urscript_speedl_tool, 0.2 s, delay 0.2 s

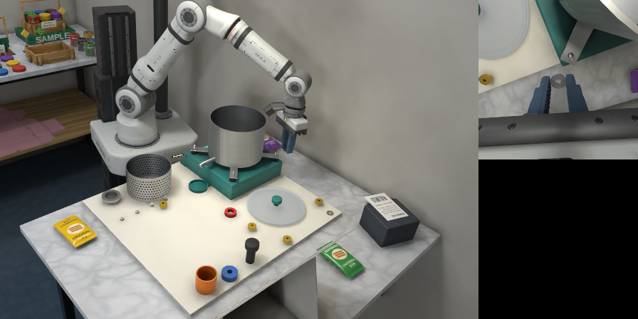R 222 742 1233, 0 100 0, -45 0 89, 20. Base. Camera 872, 5 55 84, 100 -9 0

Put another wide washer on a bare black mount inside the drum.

speedl(in_tool([0.002, 0.004, -0.006, 0.00, -0.02, 0.02]), a=5)
rq_move(222)
set_base([0.000, 0.000, 0.00])
